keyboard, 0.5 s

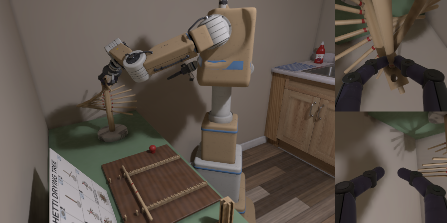R -4 370 1431, -88 44 16, -23 -11 -97, 19, tips 0 -18 146, 0 17 147. L -350 313 1158, -51 69 51, -85 -34 -40, 4, tips 0 11 146, 0 -10 147. Base. Camera 654, -2 39 92, 100 5 0

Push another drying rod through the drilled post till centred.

L> a3 w5 x4
